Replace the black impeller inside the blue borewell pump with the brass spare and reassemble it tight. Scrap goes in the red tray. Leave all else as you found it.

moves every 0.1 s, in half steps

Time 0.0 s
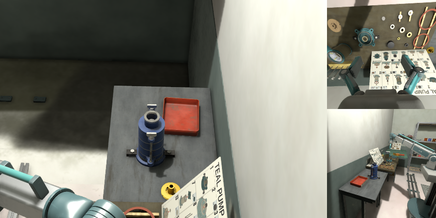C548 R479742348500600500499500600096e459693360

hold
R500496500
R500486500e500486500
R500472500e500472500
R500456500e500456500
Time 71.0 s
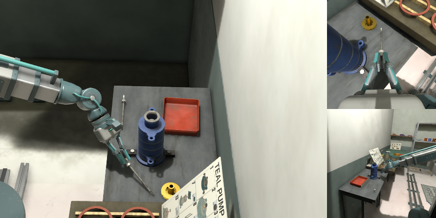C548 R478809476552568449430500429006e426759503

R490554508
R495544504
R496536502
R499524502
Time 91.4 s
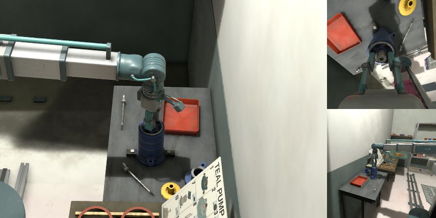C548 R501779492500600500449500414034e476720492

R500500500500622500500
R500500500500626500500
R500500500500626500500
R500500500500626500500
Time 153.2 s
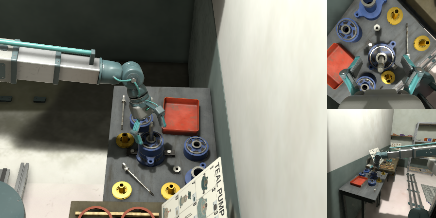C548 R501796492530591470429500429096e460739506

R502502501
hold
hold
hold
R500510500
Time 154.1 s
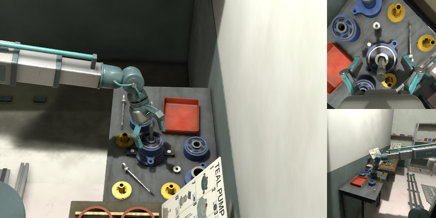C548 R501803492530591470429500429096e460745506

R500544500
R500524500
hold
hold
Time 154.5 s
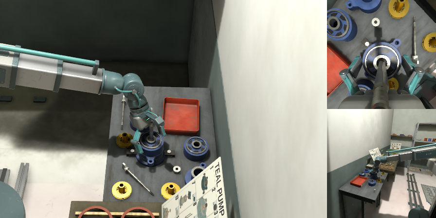C548 R501809492530591470429500429096e460750506

R500500500500500500460
R498500499500500500460
R498500499500500500460
hold
R500500500500500500460
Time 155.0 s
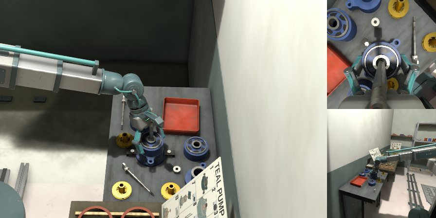C548 R501809492530591470429500429087e460750506

R502500501500500500490
R502498501500500500490
R502488501500500500490
R500474500
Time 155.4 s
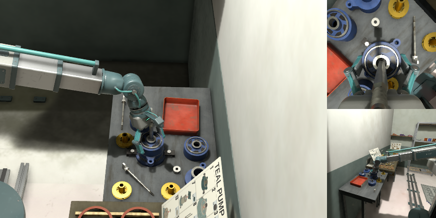C548 R501808492530591470429500429087e460750506

R500446500
R500418500
R500394500
R497380501
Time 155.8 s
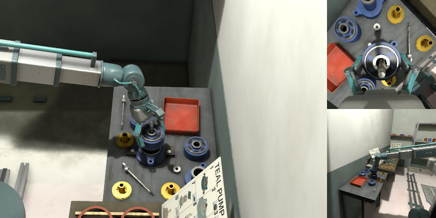C548 R501796492530591470429500429086e460739506

R497380501
R497392501
R500418500500500500500
R500444500
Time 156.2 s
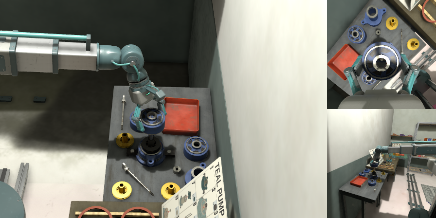C548 R501779492530591470429500429086e459723506

R500470500
hold
R500494500
hold
hold
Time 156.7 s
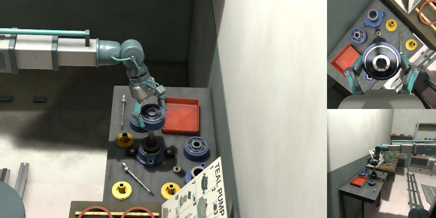C548 R501774492530591470429500429086e459720506

R498494511
R498492525
R496490552
R494494577
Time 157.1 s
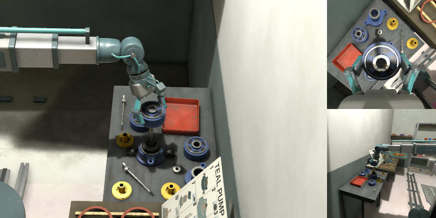C548 R501773496530591470429500429086e459720509

R492504602
R491520615
R489536618
R488550616
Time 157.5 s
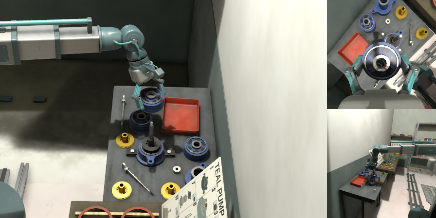C548 R500777515530591470429500429086e459723526

R488558611
R489562610
R489568607
R487572603
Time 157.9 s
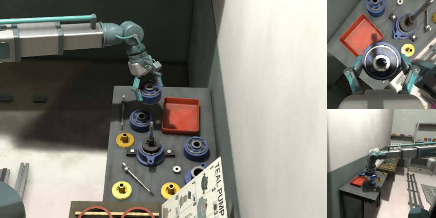C548 R498788534530590470429500429086e458733543

R486582593
R487590584
R488598568
R489598555
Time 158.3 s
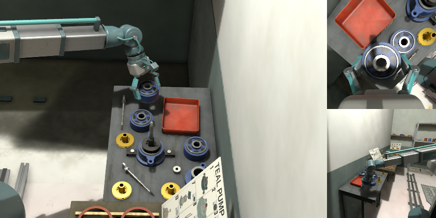C548 R496804550530590470429500429086e457747556

R491582537
R494564525
R497544512
R498528506
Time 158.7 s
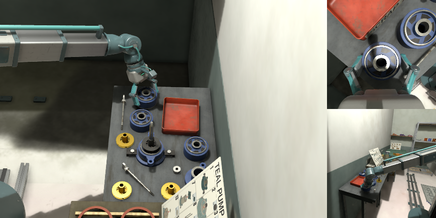C548 R495818555530591470429500429086e457758561

R499514502
hold
hold
R498502499500500500510
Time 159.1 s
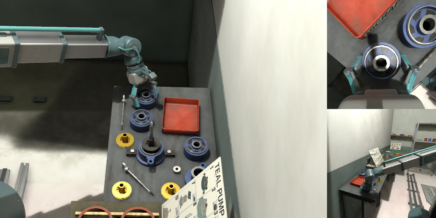C548 R495820555530591470429500429086e457760561

hold
hold
hold
R500494500
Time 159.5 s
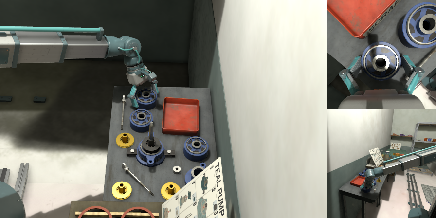C548 R495820555530591470429500429096e457760561

R500482500
R500460500
R500436500
R501426498
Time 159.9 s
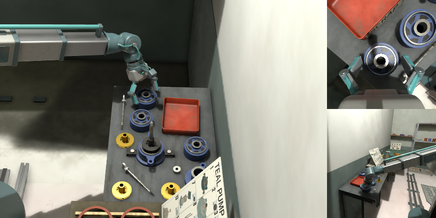C548 R495816555530591470429500429096e457755561

R502430494
R499442476500500500460
R497450446502500501460
R494456413502500501460
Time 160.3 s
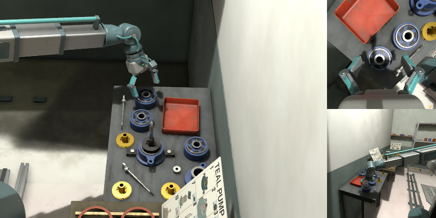C548 R495803551530591470430500429096e456745557

R493458389
R494462375500500500460
R493466370500500500462
R494468368
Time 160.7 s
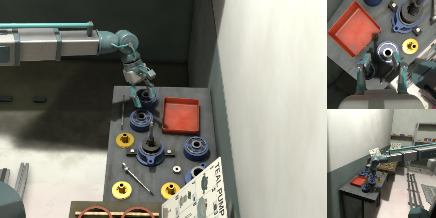C548 R493796530529591471430500429048e454739538

R494468368
R500470370
R508476372499500502500
R523486386
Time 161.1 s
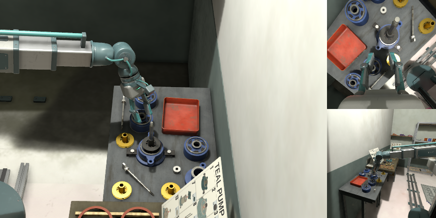C548 R493790507529591472430500429039e452734518

R538500408
R541512436
R532520461
R519518481
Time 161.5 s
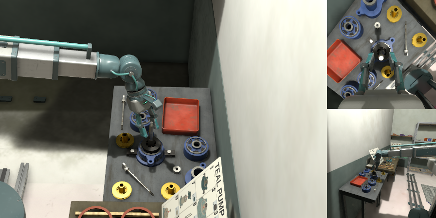C548 R499792494529592472430500429039e459735507

R508512491
R504506498
hold
R500502500
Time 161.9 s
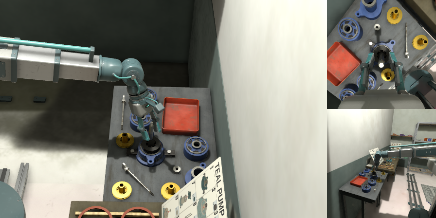C548 R500793493529591471430500429039e460736506

hold
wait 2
R500508500
R500518500
R500532500
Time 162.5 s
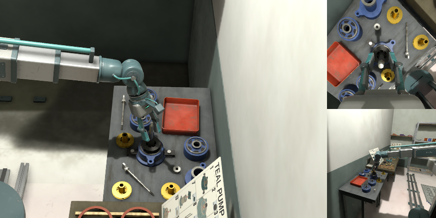C548 R500794493529591471430500429039e460738506

R500542500
R500540500
R500532500
R500518500
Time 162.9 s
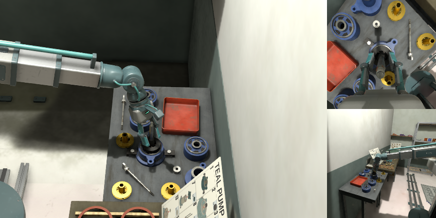C548 R500801492529591471430500429039e460743506

hold
hold
R500500500500500500461
hold
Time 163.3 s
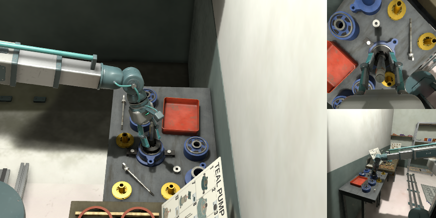C548 R500802492529591471430500429039e460744506

hold
hold
hold
hold
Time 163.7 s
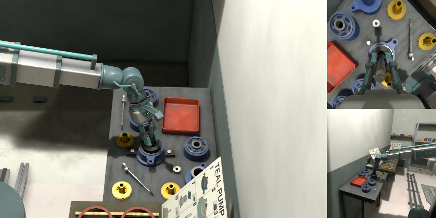C548 R500802492529591471430500429020e460744506

R500498500
R500490500
R500478500
R500456500
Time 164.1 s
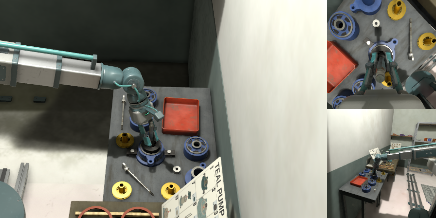C548 R500802492528592471430500429020e460744506

R500432500
R498416499
R497410501
R496396502
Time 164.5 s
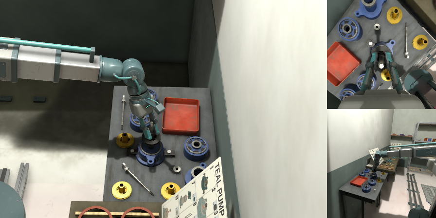C548 R500792492528592472430500429020e460735506

R496394502
R496400502
R496412502
R496428502
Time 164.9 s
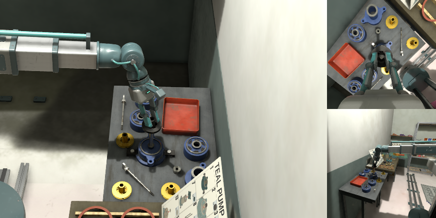C548 R500776492528591471430500429020e459721506

R496448502
R497472501
R501504498
hold
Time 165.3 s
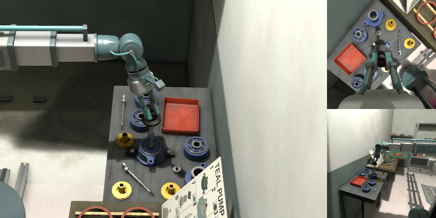C548 R500769493529591471430500429020e459716506

hold
hold
R506498509
R515496521
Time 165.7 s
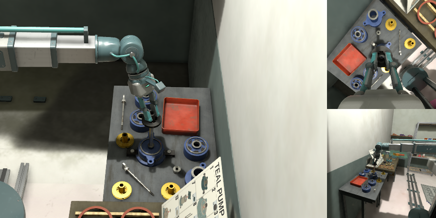C548 R500771493529591471430500429020e459717506

R529492544
R540490564502498501500
R553496584
R562506596
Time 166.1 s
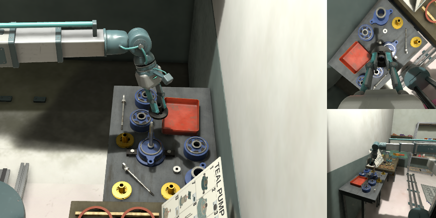C548 R507770503529592472430500429020e466716515

R564530600
R560552595502498501500
R553574584
R546588572
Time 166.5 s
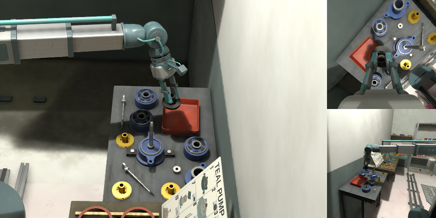C548 R518778519528592472431500428020e478723529

R541598566501498498500
R538600562
R534594558
R529582547502498501500
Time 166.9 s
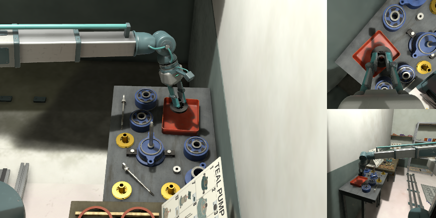C548 R525795531529592473431500427020e485739539

R520562532
R511540519
R505520508
R501508503
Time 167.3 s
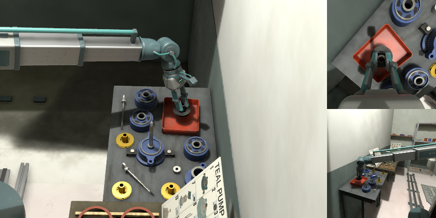C548 R528804535529592474432500427020e488747543

hold
hold
R500498500
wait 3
R500508500
R500522500
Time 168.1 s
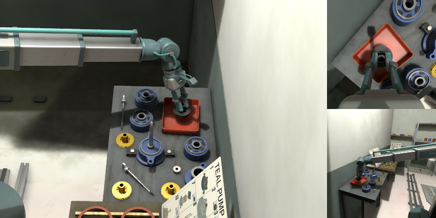C548 R528805535529592474432500427020e489747543

R500542500
R500554500
R498548499
R498534499
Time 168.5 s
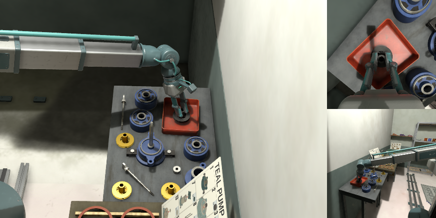C548 R528813535529592474432500427020e489754543

R498518499
hold
hold
R500502500500500500519
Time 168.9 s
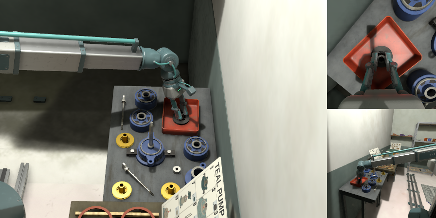C548 R528815535529592473432500427020e489756543

hold
hold
hold
hold
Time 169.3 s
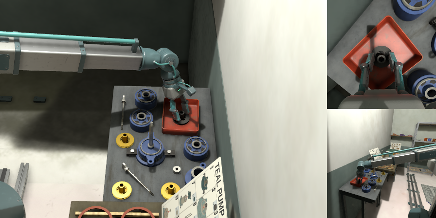C548 R528816535529592473432500427039e489757543

hold
R500498500
R500490500
R500478500
R499464497
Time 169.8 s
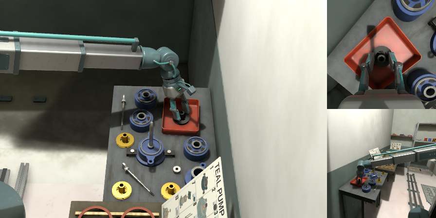C548 R528815535529592473432500427039e489755543

R498456492500502500500
R497460472500506500500
R495468449500510500500
R491476421502516501500
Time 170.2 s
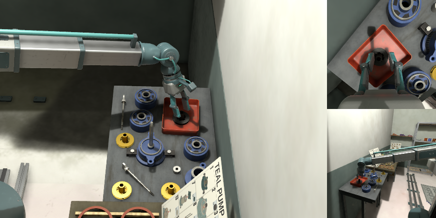C548 R527807531528592473430500429039e488749539

R488480400502520501500
R486482384502524501500
R485482379499524502500
R486484377499526502500
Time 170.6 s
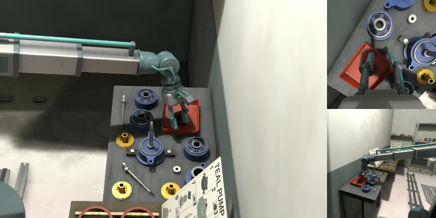C548 R525804512523593470421500439039e488746524

R487488375498526499500
R487494375498526499500
R485498374498524499500
R484502376497524501500
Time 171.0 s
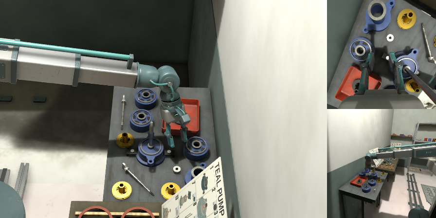C548 R523802492519592467413500450039e488744506

R484506376497526501500
R486510377497526501500
R488512381498524499500
R488514395497520498500
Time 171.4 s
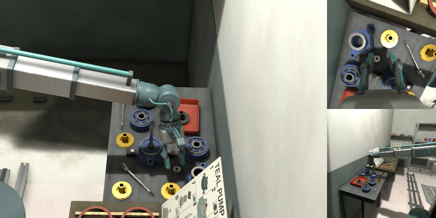C548 R520804468513592463406500466039e488746489

R490514415497518498500
R493516444
R497516467
R498512485500502500500
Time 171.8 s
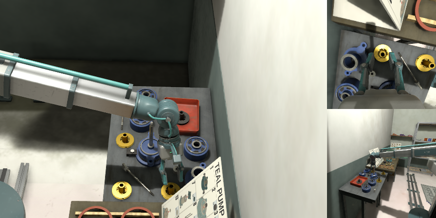C548 R518806456511591461404500474039e488749480

R499508494
R498504499500502500500
R500502500
hold
